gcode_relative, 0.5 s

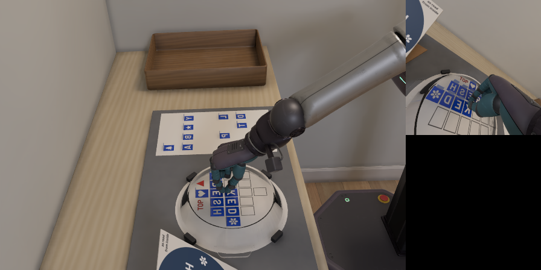R 615 319 75, 7 -1 -100, 99 -11 7, 0, tips 14 42 124, 16 54 126, 7 45 64, -10 42 58, -21 41 53. Base. Camera 636 947 750, 3 -77 -63, -100 0 -4

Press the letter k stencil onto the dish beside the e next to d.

G91 G1 X-2.6 Y-14.6 Z27.0 A0.0 B0.0 C0.0 S7.3
M100 (thumb) 0.4 -13.7 0.7
M100 (index) -1.3 8.9 1.0
M100 (middle) 0.0 1.0 4.1
M100 (ring) 0.1 -2.3 4.1
M100 (little) 0.7 -1.3 2.4
